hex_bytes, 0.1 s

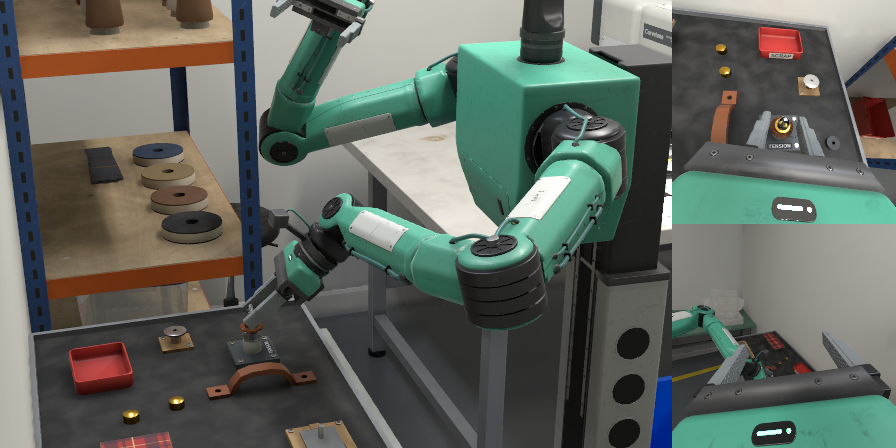R -46 340 1754, -33 11 -94, -89 -36 27, 110. L -137 741 1510, -73 68 -8, -12 -1 99, 39. Camera 817, 0 37 93, 100 1 0

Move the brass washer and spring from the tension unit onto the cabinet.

800800800800800800000800800800800800800A4E
